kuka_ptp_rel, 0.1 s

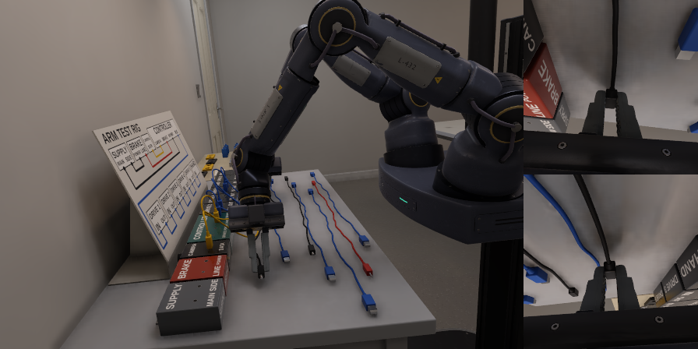R joints -19 61 -38 96 -49 37 -48, 495 -374 35, 2 -64 -77, 100 -1 4, 12. L joints -15 62 -7 85 -55 61 -37, 528 213 34, 1 55 -84, -100 -3 -3, 12. Torso joints 535. Base. Camera 505 812 371, 0 -97 -25, -99 2 -10

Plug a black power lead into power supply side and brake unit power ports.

R: PTP_REL {A1 -1.51, A2 -1.62, A3 1.03, A4 0.27, A5 1.67, A6 1.50, A7 0.88}
R: GRIP(0.0)
L: PTP_REL {A1 0.29, A2 -1.82, A3 0.00, A4 0.70, A5 0.40, A6 -0.67, A7 0.61}
L: GRIP(0.3)
